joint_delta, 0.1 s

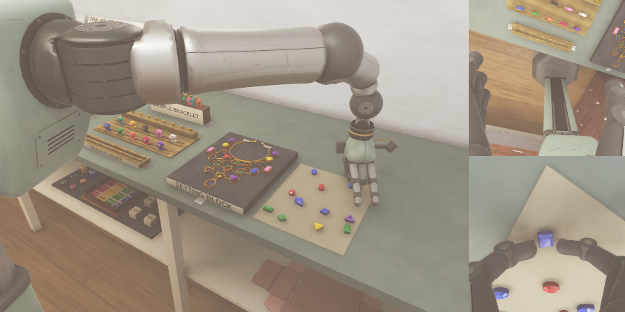R joints 90 57 -119 55 -68 15 -111, 527 -595 11, -6 -2 -100, -92 -38 6, 19, tips 0 -19 129, 23 101 131, 0 17 130, -23 102 129. L joints 152 5 -140 72 -85 69 -139, 542 142 495, 0 0 -100, 0 -100 0, 126, tips 0 76 145, 23 -74 147, 0 -74 147, -23 -74 147. Torso joints 728. Base. Camera -313 -558 589, 80 29 -53, 33 -94 -1

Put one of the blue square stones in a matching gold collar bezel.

R494498500496505501500499t500500500i500503498m500500500r500500500 B500500500
